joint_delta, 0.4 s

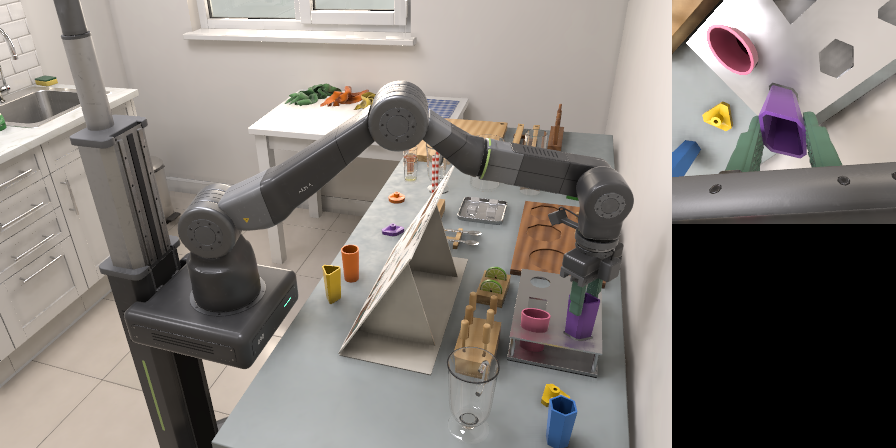R joints -13 66 35 0 79 48, 774 97 988, 0 -1 -100, 57 82 -1, 35. Torso joints 532. Base. Camera 695 -865 1685, -34 80 -50, 93 36 -6

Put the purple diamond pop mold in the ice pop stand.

R500525516500458500465 B500500500
